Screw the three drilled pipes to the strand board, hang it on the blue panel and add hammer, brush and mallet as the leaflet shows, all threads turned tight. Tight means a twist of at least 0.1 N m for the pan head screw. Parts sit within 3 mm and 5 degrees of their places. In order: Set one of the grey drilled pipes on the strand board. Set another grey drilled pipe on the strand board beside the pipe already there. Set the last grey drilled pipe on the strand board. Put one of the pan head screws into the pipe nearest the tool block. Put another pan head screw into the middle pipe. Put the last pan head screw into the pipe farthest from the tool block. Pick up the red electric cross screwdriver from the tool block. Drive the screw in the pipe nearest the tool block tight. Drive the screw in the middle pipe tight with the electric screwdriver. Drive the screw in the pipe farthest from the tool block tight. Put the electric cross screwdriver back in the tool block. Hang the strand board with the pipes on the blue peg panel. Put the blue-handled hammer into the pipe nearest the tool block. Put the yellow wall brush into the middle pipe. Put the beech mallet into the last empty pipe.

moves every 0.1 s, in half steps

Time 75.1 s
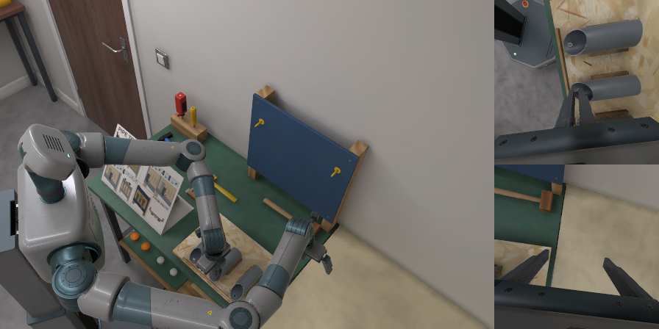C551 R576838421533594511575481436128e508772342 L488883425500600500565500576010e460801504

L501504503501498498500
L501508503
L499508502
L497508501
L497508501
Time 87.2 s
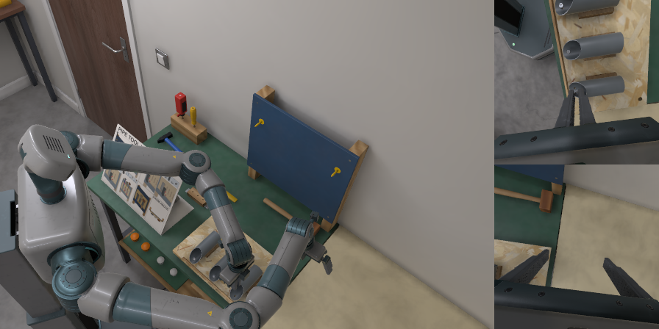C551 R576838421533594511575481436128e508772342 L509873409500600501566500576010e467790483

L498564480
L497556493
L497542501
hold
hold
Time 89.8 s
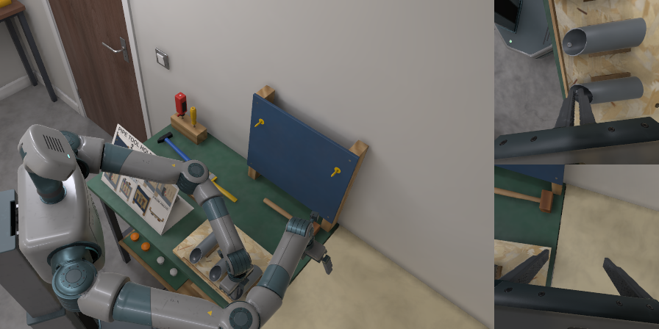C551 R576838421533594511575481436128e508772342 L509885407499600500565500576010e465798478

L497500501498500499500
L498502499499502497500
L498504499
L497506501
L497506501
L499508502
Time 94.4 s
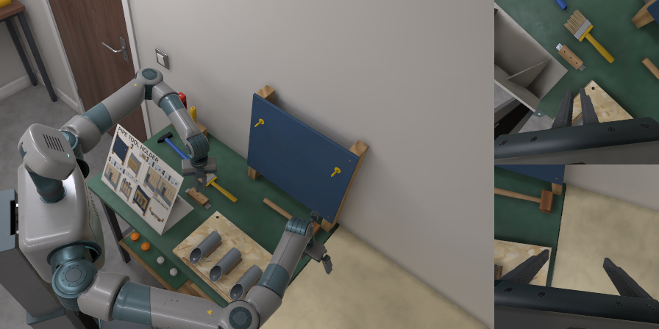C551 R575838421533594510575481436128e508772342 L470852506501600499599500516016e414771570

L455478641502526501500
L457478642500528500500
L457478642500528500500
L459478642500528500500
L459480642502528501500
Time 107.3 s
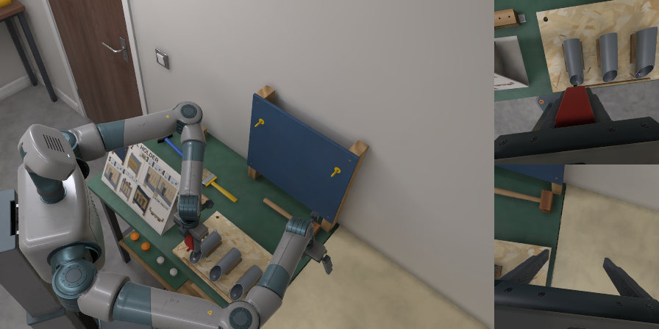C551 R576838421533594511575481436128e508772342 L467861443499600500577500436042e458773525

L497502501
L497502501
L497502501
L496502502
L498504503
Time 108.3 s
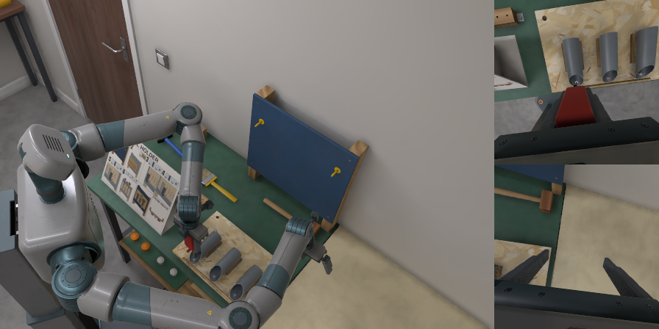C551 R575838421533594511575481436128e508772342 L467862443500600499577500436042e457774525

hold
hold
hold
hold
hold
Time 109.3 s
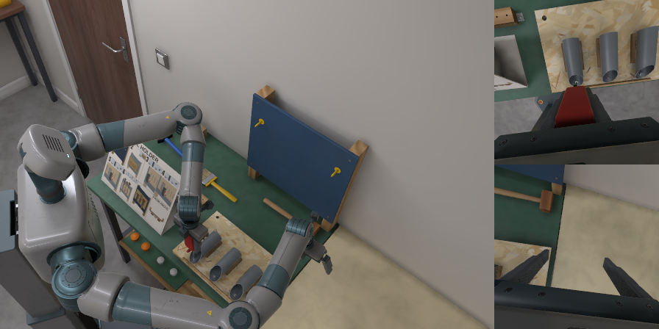C551 R576838421533594511575481436128e508772342 L467863443500600499577500436042e457775526

hold
hold
hold
hold
L498506503
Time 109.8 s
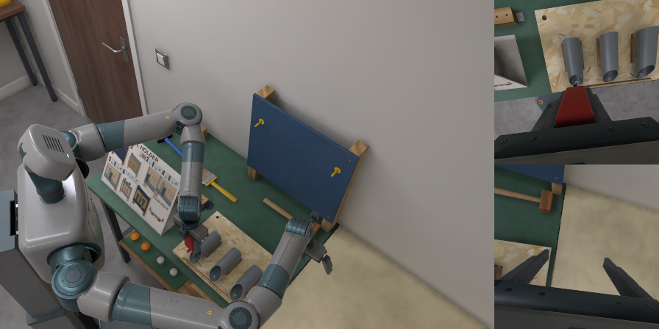C551 R576838421533594511575481436128e508772342 L467863443500600499577500436042e457775525

hold
hold
hold
hold
hold
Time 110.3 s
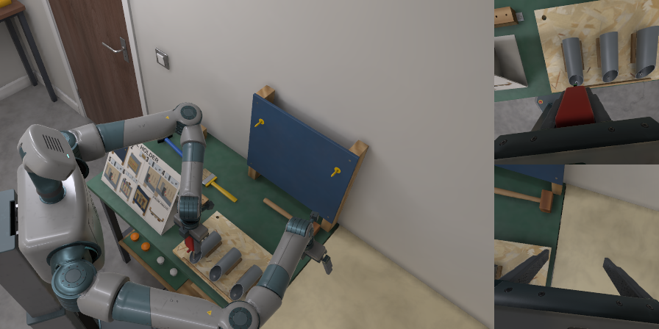C551 R576838421533594511575481436128e508772342 L467863443500600499577500436042e457775526

L496506502
hold
hold
hold
hold
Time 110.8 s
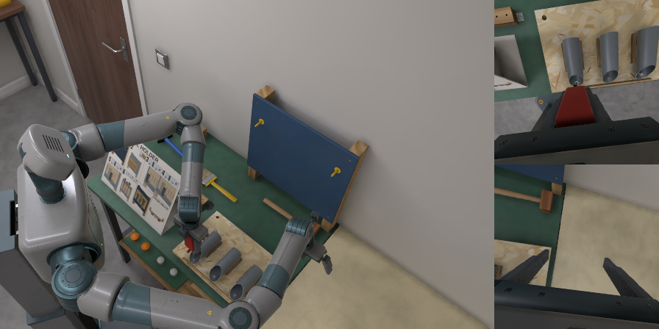C551 R575838421533594511575481436128e508772342 L467863443500600499577500436042e457775525

hold
L496506502
hold
hold
hold
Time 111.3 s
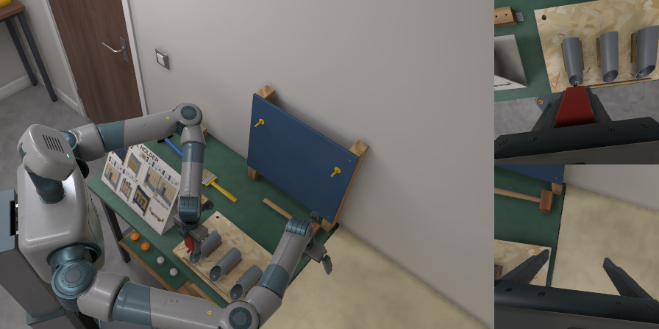C551 R575838421533594511575481436128e508772342 L467863443500600499577500436042e457775525

hold
L498506503
L498506503501494498500
L496506502501490498500
L496506502501490498500
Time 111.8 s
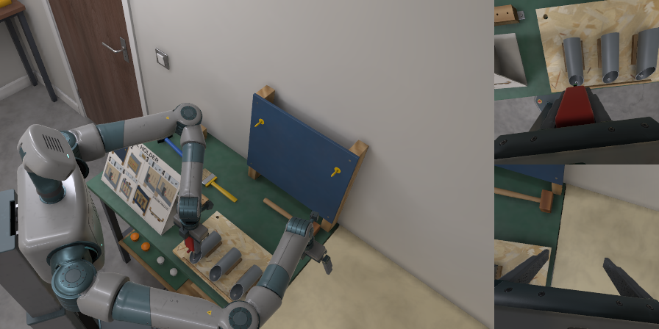C551 R575838421533594511575481436128e508772342 L467863443500600499579500438042e457775525

hold
hold
L498506503502498501500
hold
hold
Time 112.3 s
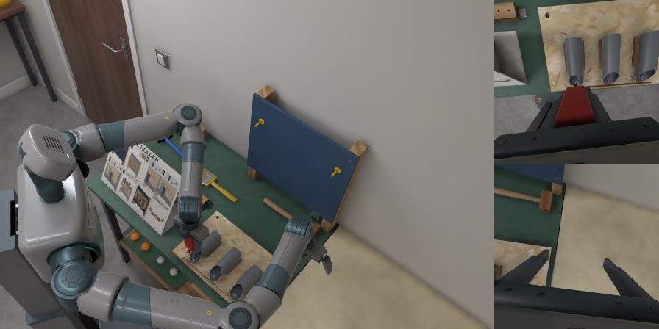C551 R576838421533594511575481436128e508772342 L467863443499600499580500440042e457776525

hold
hold
hold
hold
hold
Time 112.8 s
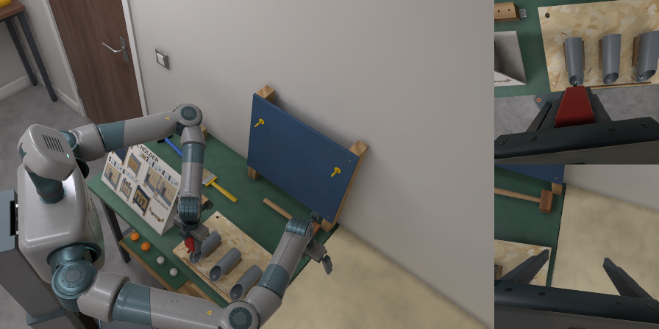C551 R576838421533594511575481436128e508772342 L467864443499600499580500440042e457776525

L496506502
hold
hold
hold
hold
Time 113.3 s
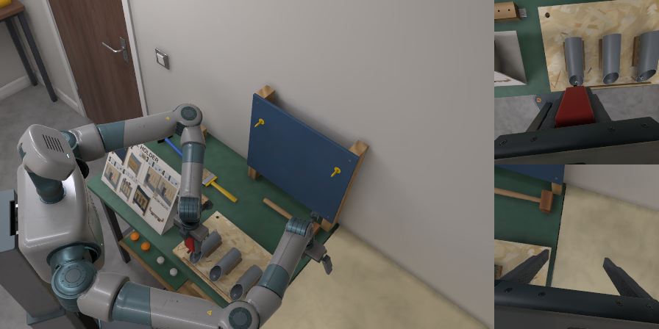C551 R575838421533594511575481436128e508772342 L467864443499600499580500440042e457776525

hold
L496506502
hold
L495506504501498498500
L495506504501492498500
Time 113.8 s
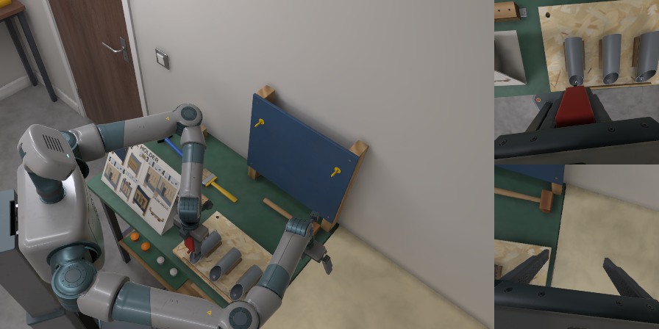C551 R576838421533594511575481436128e508772342 L467864443500600499581500441042e457776525

L495506504500490500500
hold
hold
L496506502
hold
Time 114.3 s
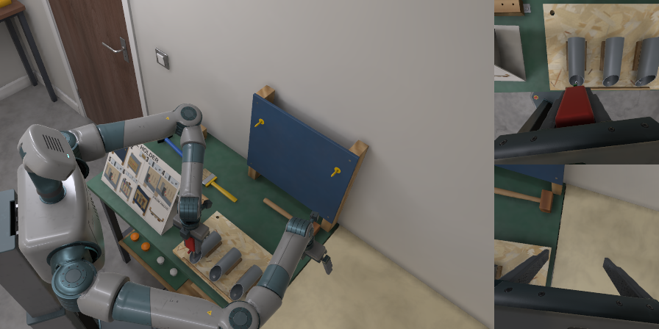C551 R576838421533594511575481436128e508772342 L467864443499600499584500446042e457776526

hold
hold
L496506502503502499500
L496506502503496499500
L496506502503494499500
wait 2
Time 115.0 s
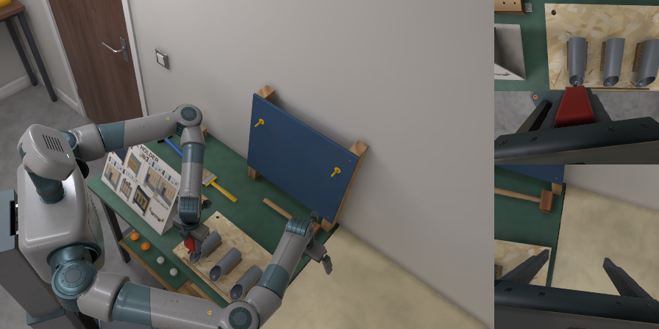C551 R575838421533594511575481436128e508772342 L467864443500600499585500448042e457777525

hold
hold
L495500504
L495492504
L495486504
L496478502
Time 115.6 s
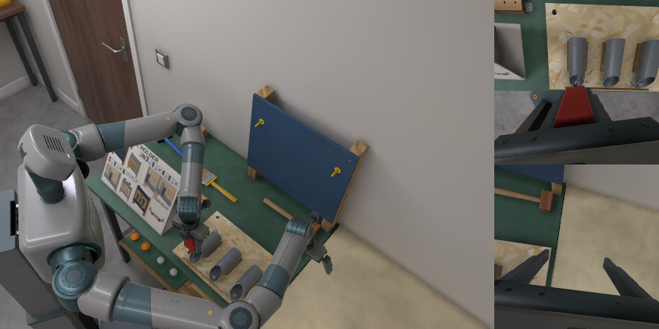C551 R576838421532594511575481436128e508772342 L467864443500600499586500448042e457777526

L496468502
L496464500
L496464500500508500500
L501466498500516500500
L513468487500524500500
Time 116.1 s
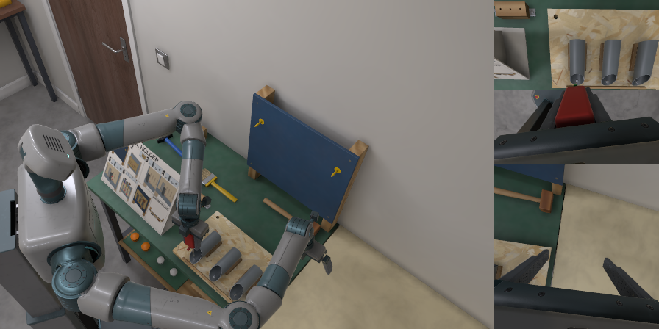C551 R576838421533594511575481436128e508772342 L467858443500600500584500446042e457772526

L530470471500526500500
L554478451
L571486435
L583492427501504498500
L584498425
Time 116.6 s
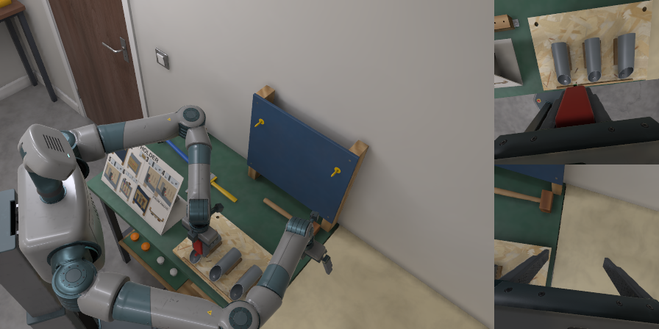C551 R576838421533594510575481436128e508772342 L477854434499600501577501436042e462770516

L568510439
L549524455
L526532476
L511534490
hold
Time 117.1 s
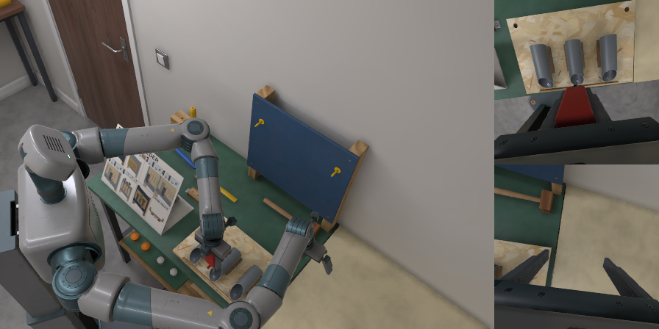C551 R576838421533594511575481436128e508772342 L487859425500600501577501436042e465774505

hold
L497502501
hold
hold
hold
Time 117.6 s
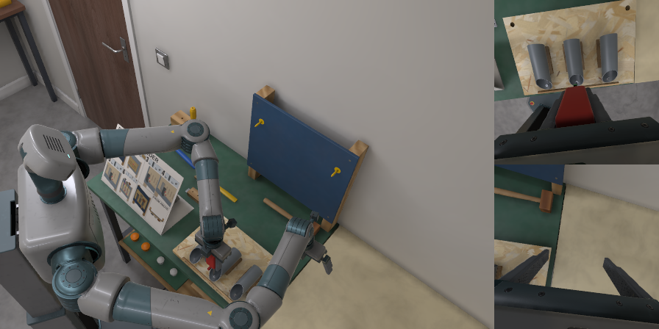C551 R576838421533594511575481436128e508772342 L488861425500600501577500436042e465775505

L497498501
L497502501
L497504501
hold
L496502502
L496502502
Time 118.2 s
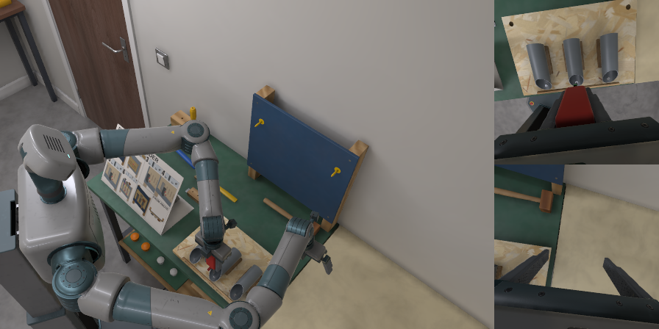C551 R576838421533594511575481436128e508772342 L488862425500600501577500436042e465776505

L496504502
L496504502
L496504502
hold
L498506503
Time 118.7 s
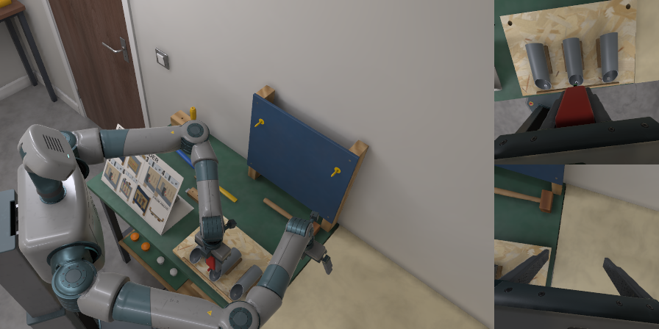C551 R576838421533594511575481436128e508772342 L488862425500600500577500436042e465776505

hold
hold
L496506502
hold
hold
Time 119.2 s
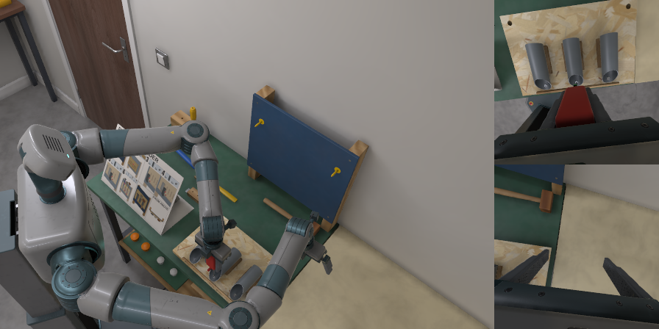C551 R575838421533594511575481436128e508772342 L488862425500600500577500436042e465776505

hold
hold
hold
hold
L498506503
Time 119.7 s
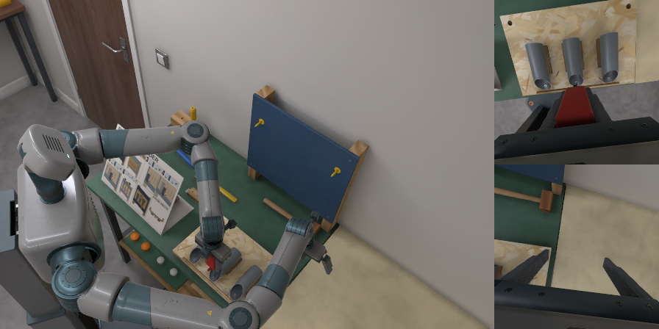C551 R576838421533594511575481436128e508772342 L488863425500600500577500436042e465776505

hold
hold
hold
hold
hold
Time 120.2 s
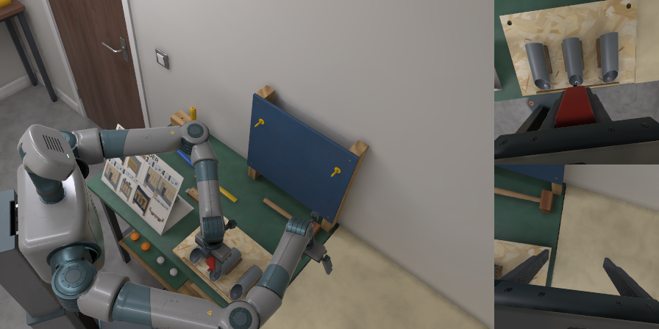C551 R575838421533594511575481436128e508772342 L488863425500600500577500436042e465777505

hold
L495506504
hold
hold
hold
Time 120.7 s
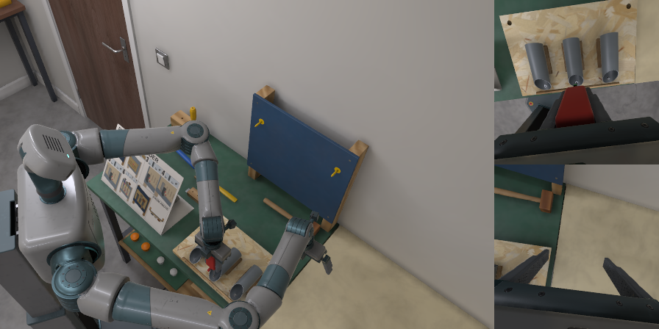C551 R576838421533594511575481436128e508772342 L488863425500600500577500436042e465777505

hold
hold
L498506503
hold
hold
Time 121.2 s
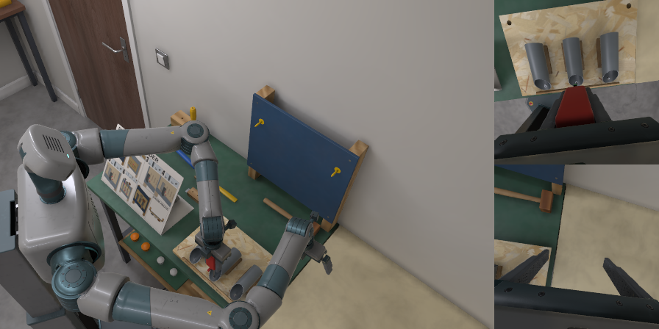C551 R575838421533594511575481436128e508772342 L488863425500600500577500436042e465777505

hold
hold
hold
L496506502
hold
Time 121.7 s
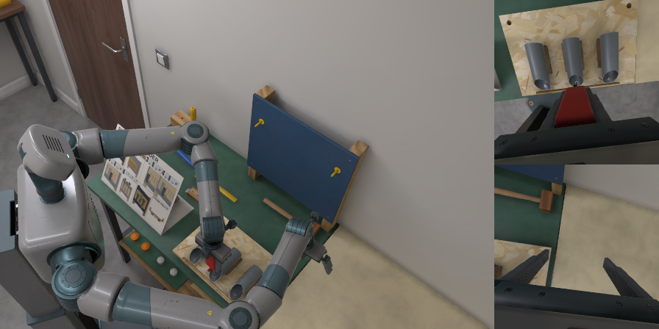C551 R576838421533594511575481436128e508772342 L488863425500600500577500436042e465777505

hold
hold
hold
hold
hold
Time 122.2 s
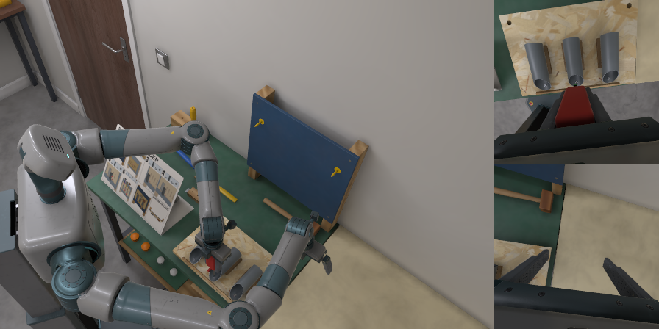C551 R576838421533594511575481436128e508772342 L488863425500600500577500436042e465777505

L498506503500496500500
L498506503500492500500
L496506502500490500500
hold
hold
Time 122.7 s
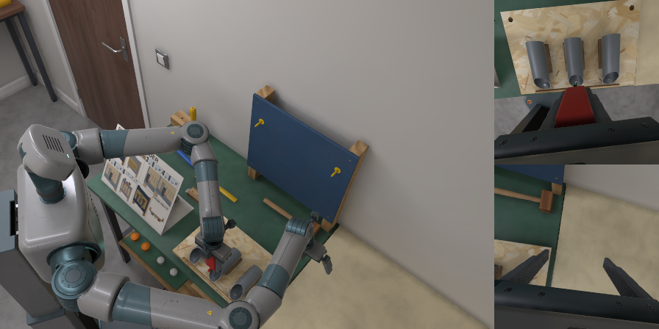C551 R575838421533594511575481436128e508772342 L488863425500600500580500440042e465777505

hold
hold
hold
hold
hold
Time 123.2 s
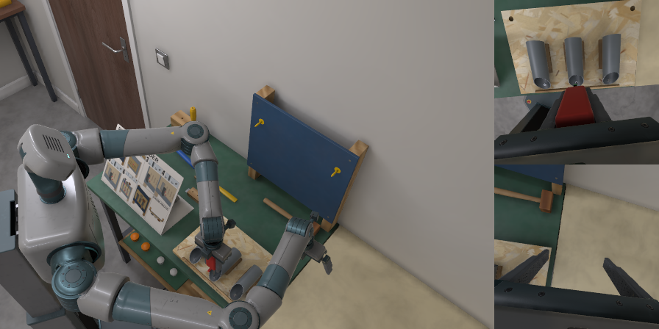C551 R576838421533594511575481436128e508772342 L488864425500600500580500440042e465777505

hold
hold
L496506502
hold
hold
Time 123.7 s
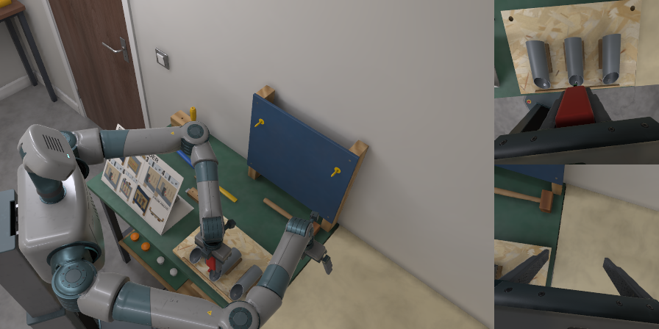C551 R575838421533594511575481436128e508772342 L488864425500600500580500440042e465777505

hold
hold
hold
L496504502502498501500
L496506502502494501500
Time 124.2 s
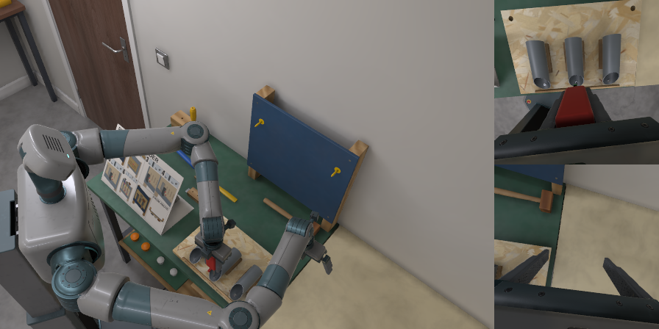C551 R576838421533594511575481436128e508772342 L488864425500600500580500440042e465777505

L496506502502490501500
L496506502502490501500
hold
hold
hold
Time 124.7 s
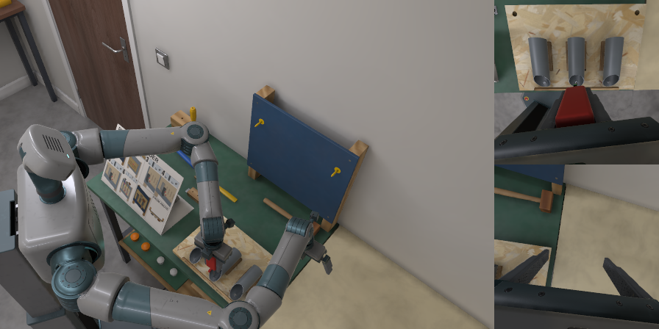C551 R575838421533594511575481436128e508772342 L488864425500600500584500446042e465778505

hold
hold
hold
L495504504502500501500
L495506504500494500500
hold
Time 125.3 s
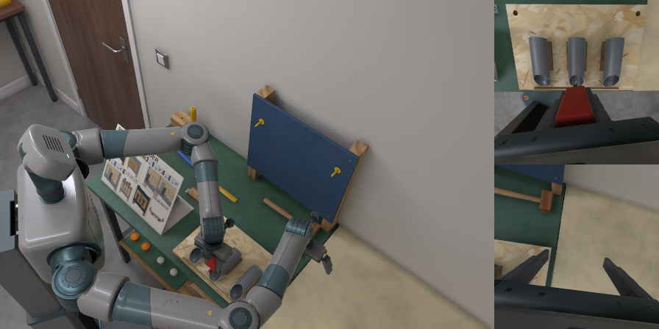C551 R576838421533594511575481436128e508772342 L488864425500600500585500447042e465778505

L495506504502494501500
hold
hold
hold
L496498502
L496490502
